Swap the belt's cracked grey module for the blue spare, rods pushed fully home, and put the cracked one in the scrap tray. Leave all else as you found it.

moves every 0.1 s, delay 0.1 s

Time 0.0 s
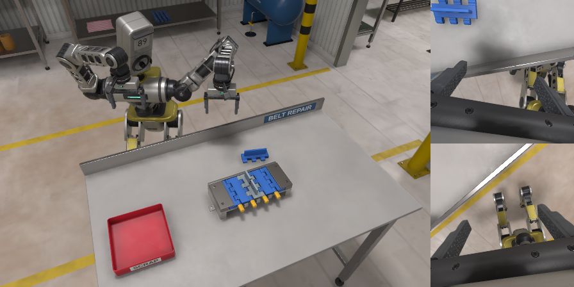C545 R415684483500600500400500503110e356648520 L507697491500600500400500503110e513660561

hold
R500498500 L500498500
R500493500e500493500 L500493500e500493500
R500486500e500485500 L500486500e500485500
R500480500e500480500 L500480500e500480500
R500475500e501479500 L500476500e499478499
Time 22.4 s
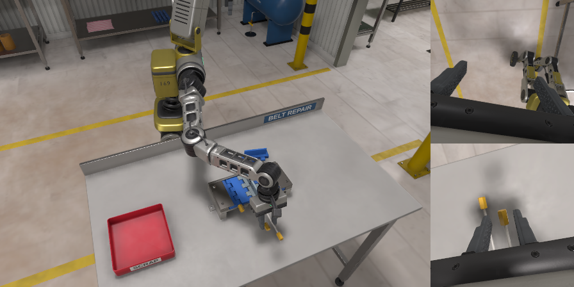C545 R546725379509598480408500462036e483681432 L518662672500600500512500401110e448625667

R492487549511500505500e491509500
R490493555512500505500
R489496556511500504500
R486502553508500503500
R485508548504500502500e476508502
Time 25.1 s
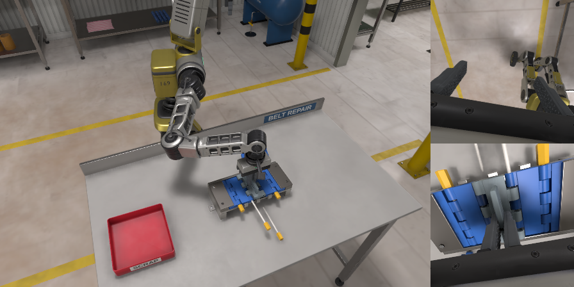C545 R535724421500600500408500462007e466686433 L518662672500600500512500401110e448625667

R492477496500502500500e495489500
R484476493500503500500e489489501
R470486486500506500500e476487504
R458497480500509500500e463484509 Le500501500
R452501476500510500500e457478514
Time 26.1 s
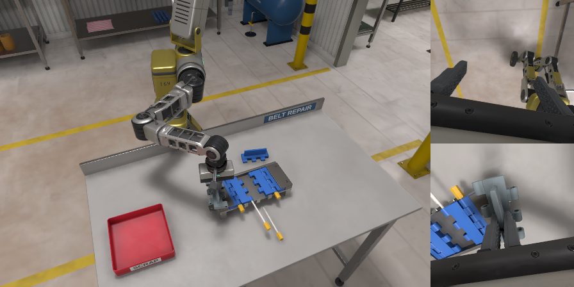C545 R499716404500600500401500487007e441671442 L518662672500600500512500401110e449625667

R452503477500509500500e481503512
R452502477499510500500e483503512
R451503477499510500500e487503509
R452502477500510501500
R452502477500510501500
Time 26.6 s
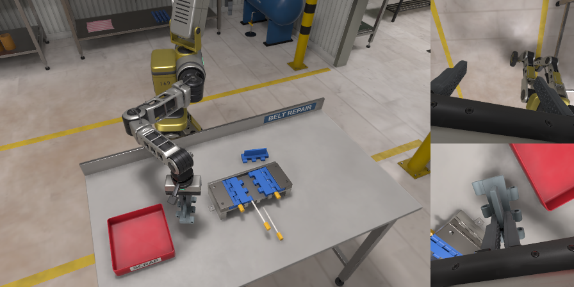C545 R473717391500600500400500505007e431672448 L518662672500600500512500401110e448625667

R452502476500510501500
R452501477499510500500
R453502477499510500500
R456502479500509500500e509501493
R463502481500507500500e513503489
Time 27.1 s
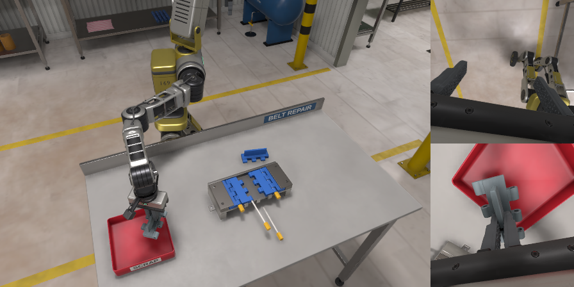C545 R447718379500600500403500524007e430671449 L518662672500600500512500401110e448625668

R473501486499505501500
R483500491499504501500
R492500495
hold
hold
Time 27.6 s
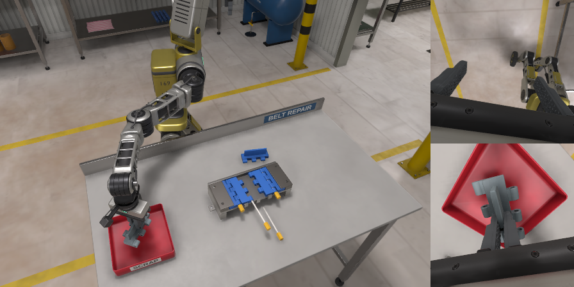C545 R436719373500600499405500531007e435671445 L518662672500600500512500401110e448625667

hold
R500507500
R500515500
R500526500
R500533500
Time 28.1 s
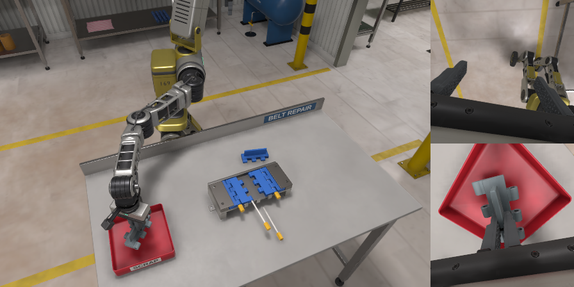C545 R437723373500600499405500531007e435673445 L518662672500600500512500401110e448625667

R500531501
R500524500
R500517500
R501513500
R500507500
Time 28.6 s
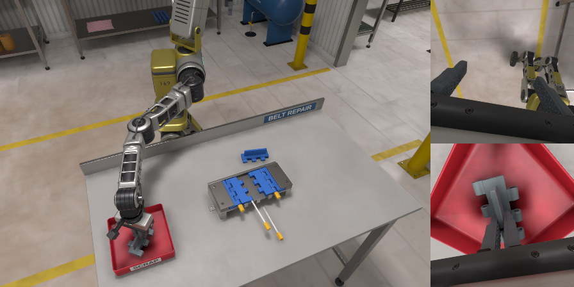C545 R437737373500600500405500531007e434680445 L518662672500600500512500401110e448625667

hold
hold
R500500500
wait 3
R500500500500500500533
hold
hold
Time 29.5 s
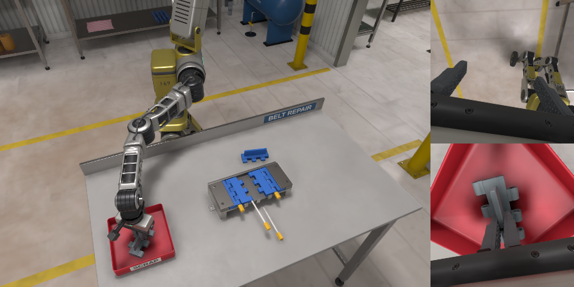C545 R437738373500600499405500531007e435681445 L518662672500600500512500401110e448625667

hold
R500497500
R499490500
R500480501
R502468502500499500500
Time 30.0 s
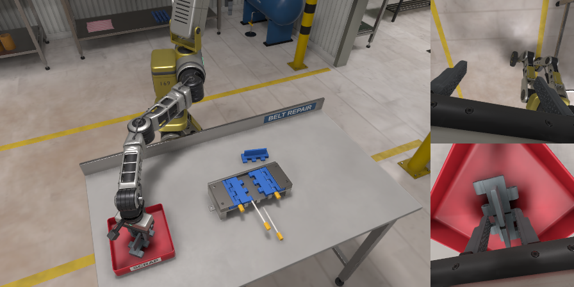C545 R437737373500600499405500531040e434680445 L518662672500600500512500401110e448625667

R508464507501495500519
R521472516500489500500
R532484523500484500500
R536493527500481500500e483500515
R537499527501480500500e488504511
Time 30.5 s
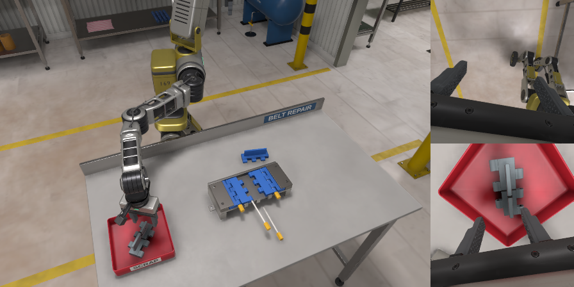C545 R445722379499600499401500516059e429672450 L518662672500600500512500401110e448625667

R537501527501481499500
R537502528501481499500
R536502528501481499500
R536501528500481500500
R536501528500481500500e500502500
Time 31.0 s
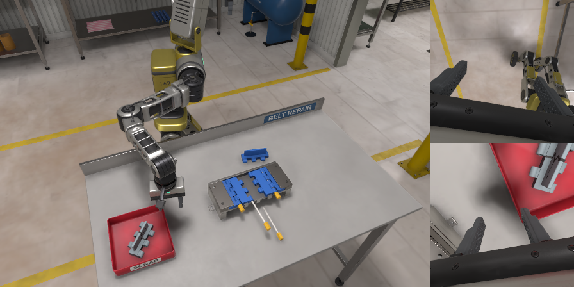C545 R464722394500600500402500480059e424673454 L518662672500600500512500401110e448625667

R536501528501481500500e503504497
R536501529501481499500e505503495
R536501530500481499500e506502494
R536501530500481500500e508501492
R535501531501481500500e511500490
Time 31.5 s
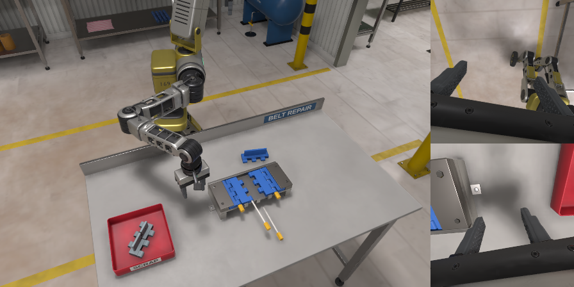C545 R483722410500600499415500447059e426674453 L518662672500600500512500401110e449625667

R535501532501481500500e512503489
R535500532500481500500
R536500533500481500500
R535501534501481499500
R535501535501481499500
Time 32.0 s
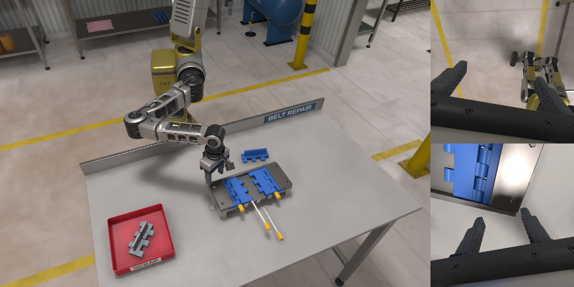C545 R502723427499600499439499421059e433674446 L518662672500600500512500401110e448625667

R535501535500481500500e530502482
R535501536500481500500e534504482
R534501537500481500500
R534501537501481500500
R534501537501481500500
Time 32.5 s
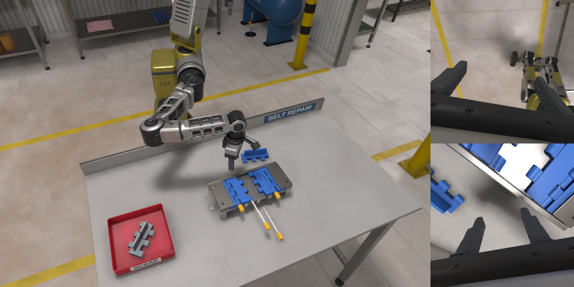C545 R521723447500600499471499404059e450675437 L518662672500600500512500401110e448625668

R535501536500481500500
R534501535500482499500
R531501533500483499500
R526500528500486500500
R519500520501490500500
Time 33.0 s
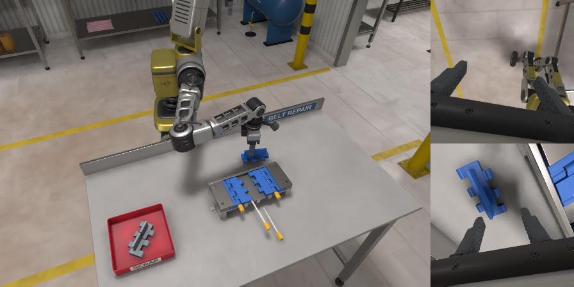C545 R539724466500600499505499400059e476675432 L518662672500600500512500401110e448625667

R511500512501493500500
R505500505
hold
hold
hold
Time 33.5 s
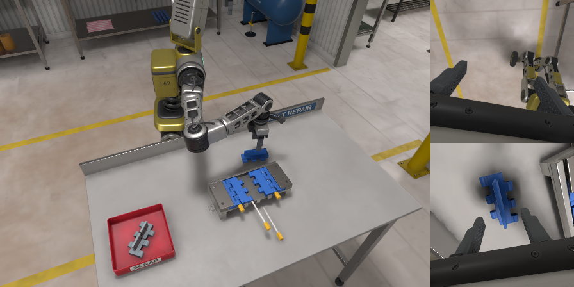C545 R545724472500600500516500401059e485676432 L518662672500600500512500401110e448625667

R500505500500500499477
R500511501
R499519502
R500525502
R500525501
